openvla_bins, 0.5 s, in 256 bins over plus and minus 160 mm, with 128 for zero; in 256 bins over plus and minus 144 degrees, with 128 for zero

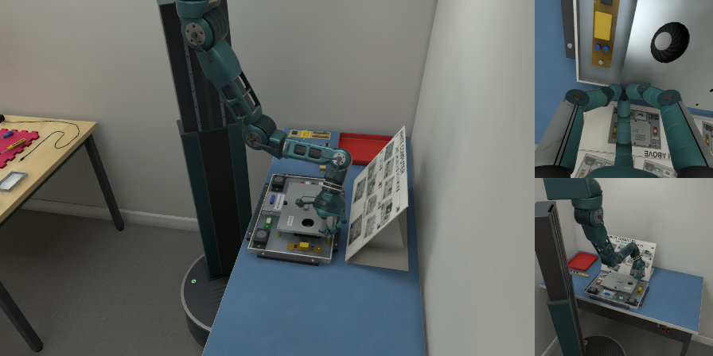R 196 167 1354, 6 79 61, 51 -55 66, 8, tips 0 -12 152, 10 6 151, -11 6 151. Base. Camera 1043, -5 -79 -62

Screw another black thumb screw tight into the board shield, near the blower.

128 128 128 130 159 152 19 128 119 132 138 133 133 119 133 133 128 128 128
